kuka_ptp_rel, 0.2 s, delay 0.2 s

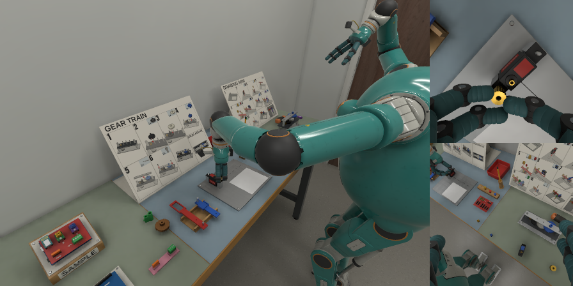R joints 65 91 12 136 -57 90 -48, 287 -199 407, 45 44 -78, 61 -79 -9, 126, tips 0 -75 146, 12 74 147, -12 74 147. L joints 60 83 -55 101 -92 80 -17, 444 396 51, -1 0 -100, 66 -75 0, 1, tips 0 11 130, 12 -15 131, -12 0 128. Torso joints 468. Base. Camera 31 897 589, 57 -64 -51, -76 -65 -2

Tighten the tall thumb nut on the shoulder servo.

L: PTP_REL {A1 -0.33, A2 0.28, A3 0.21, A4 -0.02, A5 0.11, A6 -0.17, A7 -22.98}
L: GRIP(0.0)
